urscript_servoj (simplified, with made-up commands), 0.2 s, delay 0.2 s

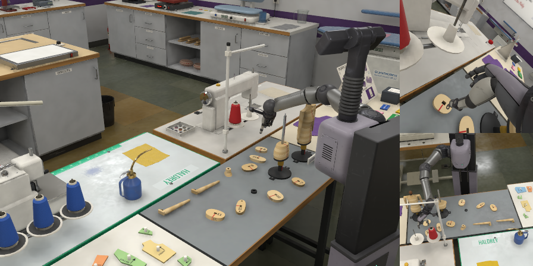R joints 99 21 45 56 77 53 -68, 690 -214 882, 21 12 -97, 52 -85 1, 41, tips 13 2 105, 13 76 105, 5 37 63, -8 34 55. Torso joints 779. Base. Camera -770 1137 1795, 75 -50 -43, -55 -84 0
servoj([1.7229, 0.3677, 0.7906, 0.9793, 1.3450, 0.9271, -1.1814])
rq_move(124)
set_thumb([0.013, 0.002, 0.105])
set_index([0.013, 0.076, 0.105])
set_middle([0.005, 0.037, 0.063])
set_ring([-0.008, 0.034, 0.055])
set_torso([0.779])
set_base([0.000, 0.000, 0.0000])

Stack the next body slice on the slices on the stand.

servoj([1.6211, 0.3869, 0.7080, 1.0850, 1.0398, 0.7433, -0.6910])
set_thumb([0.013, 0.003, 0.105])
set_middle([0.005, 0.036, 0.062])
set_base([0.000, 0.000, -0.0003])
